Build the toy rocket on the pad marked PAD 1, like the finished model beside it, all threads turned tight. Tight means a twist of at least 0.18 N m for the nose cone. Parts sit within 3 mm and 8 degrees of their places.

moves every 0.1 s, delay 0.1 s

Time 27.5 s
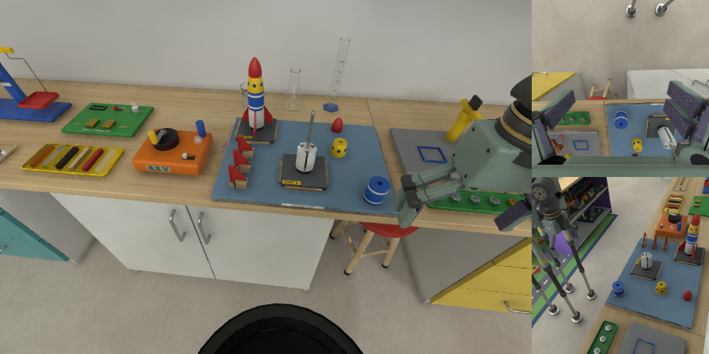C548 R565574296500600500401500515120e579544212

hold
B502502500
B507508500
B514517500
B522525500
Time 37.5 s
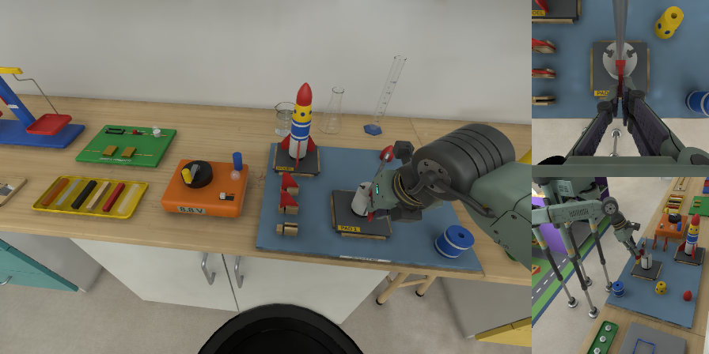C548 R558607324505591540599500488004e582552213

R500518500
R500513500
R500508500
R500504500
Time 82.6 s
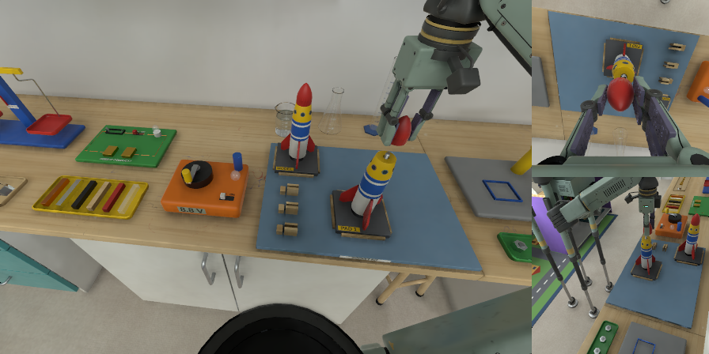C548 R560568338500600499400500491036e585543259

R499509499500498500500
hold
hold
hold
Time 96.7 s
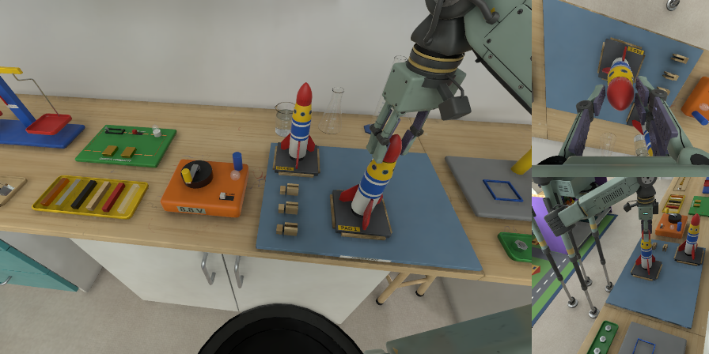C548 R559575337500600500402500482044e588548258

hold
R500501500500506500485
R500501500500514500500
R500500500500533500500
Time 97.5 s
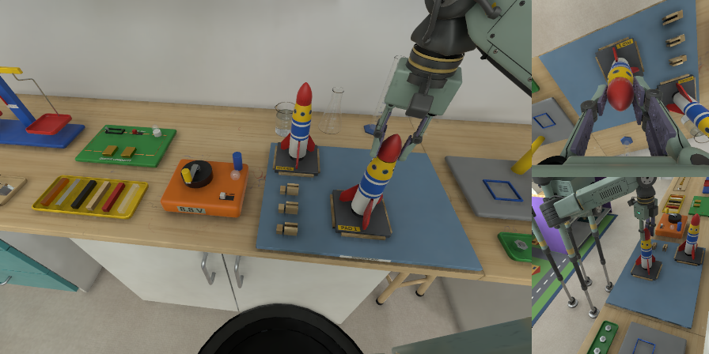C548 R560576337500600500423500564036e585540254

R500499500500563500500e500499500
R499499501500562500500e500501501
R499499501500562500500e499499500
R499500501500562500500e500500500
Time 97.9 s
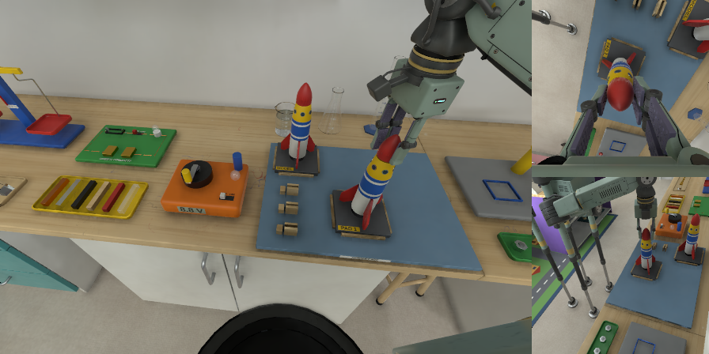C548 R559576337500600500503500600036e584539254

R500500501500562500500e501501501
R500500501500564500500e500499500
R500500501500563500500e500500500
R500500501501563500500e500501500
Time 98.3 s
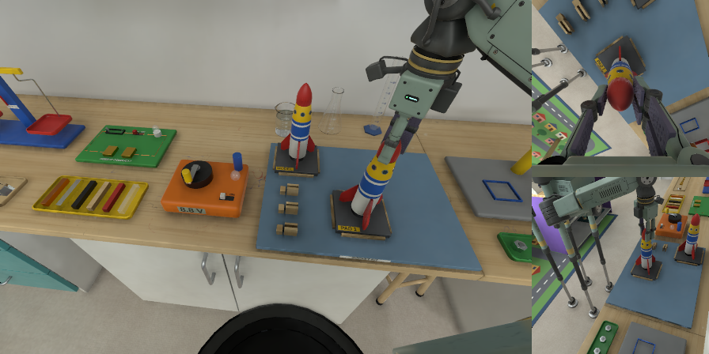C548 R559576337500600500579500561036e585540254

R500500501500563499500e499499500
R500500502500563500500e500500501
R500500502501563500500e500500501
R500500501501563499500e500499499
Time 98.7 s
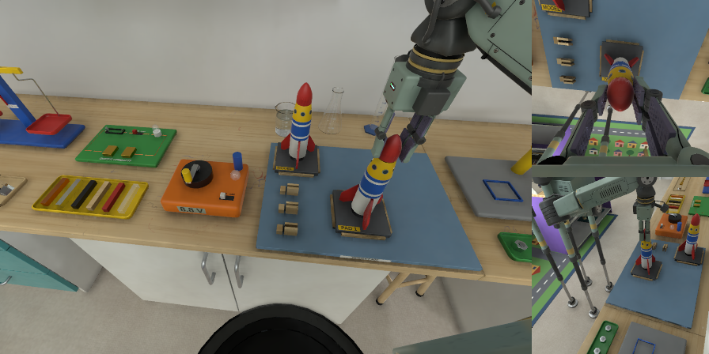C548 R559576337500600499597500476036e584539254

R500500501501562499500e501502499
R501500502500563499500e500500501
R501500502500563499500e499498501
R501500501500564499500e500500501
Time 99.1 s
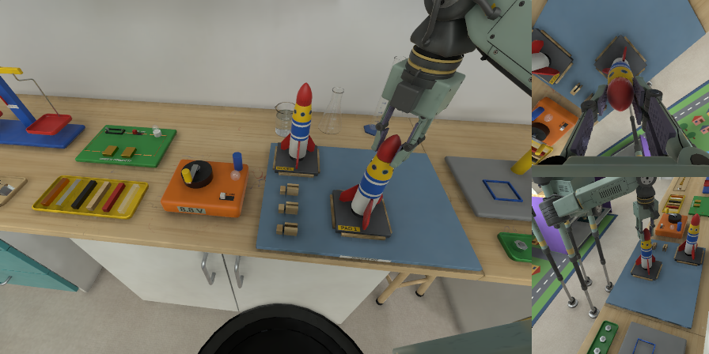C548 R559576337500600500543500410036e585539254

R501500501500563499500e500500500
R501500501500562500500e499499500
R501500501500563500500e499498500
R501500501500563500500e499498501
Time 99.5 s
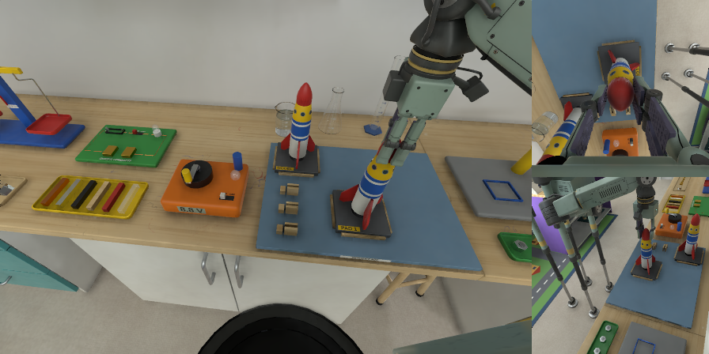C548 R559576337500600500456500410036e584539254

R501500500500559500500e499497499
R501500500500538500500
R501500500500516500500
hold
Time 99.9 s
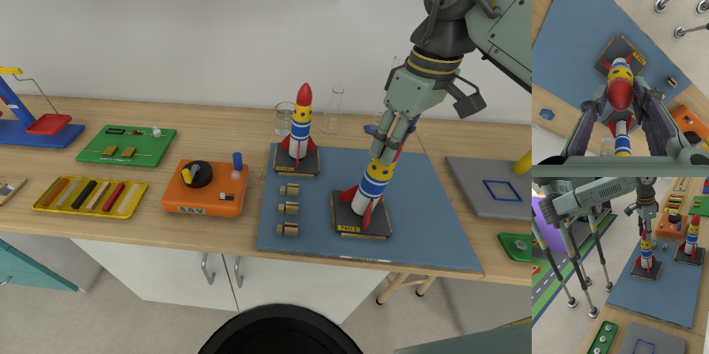C548 R559576337500600500415500448036e584538253

hold
R500499500500494500510
R500499500500486500508
R500500500500467500500
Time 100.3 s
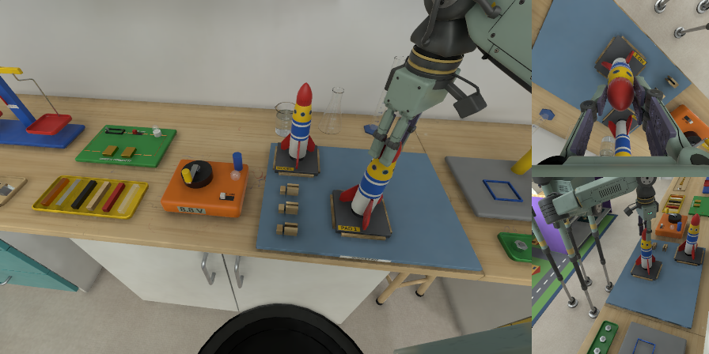C548 R559576337500600500420500441043e584539253

R500501500500449500500
R500501500500438500500e505514507
R500500500500437500500e502507505
R500499500500438500500e501503502
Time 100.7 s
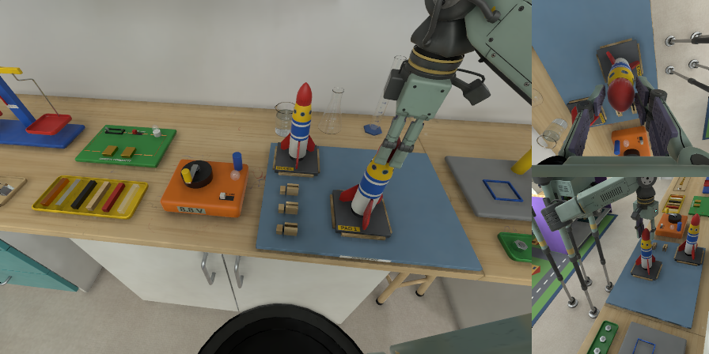C548 R559576337500600500486500401044e586544256

R500500500500438500500e500500501
R500500500500438499500e500499500
R500500500500436499500e499497499
R500500500500436500500e499498500
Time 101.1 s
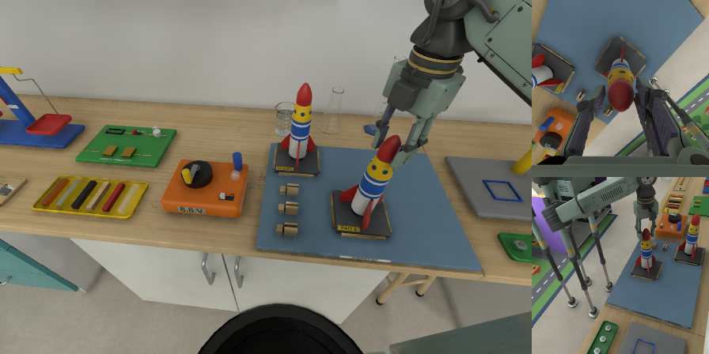C548 R559576337501600500568500427044e586544256

R500500500500437500500e500502501
R500500500500438500500e500500500
R500500500500437500500e500499500
R500500500499437500500e500499500
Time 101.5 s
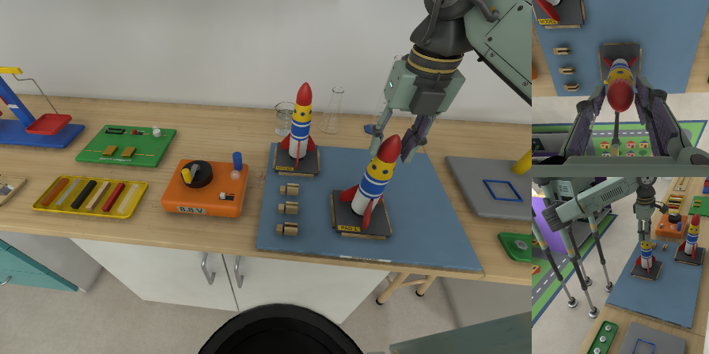C548 R559576337501600500600499507044e586544256

R500500500500437500500e499499500
R500500500500437500500e500502501
R500500500500437500500e500500500
R500500500500437500500e501502502
